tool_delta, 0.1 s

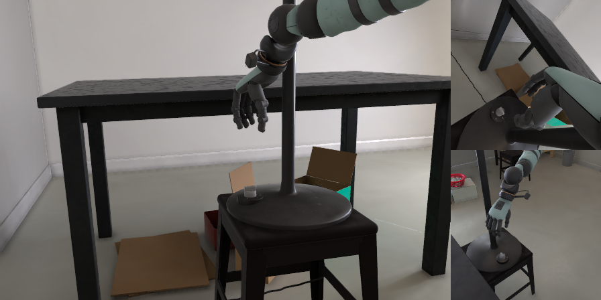R 55 153 922, 6 100 4, -59 0 81, 50, tips 15 14 124, 23 79 126, 5 80 125, -14 80 122, -35 80 109. Base. Camera 769, -1 22 97, 100 2 0

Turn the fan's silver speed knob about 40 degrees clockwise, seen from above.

R501500519t500500500i500500500m500500500r500500500l500500500 B500500500
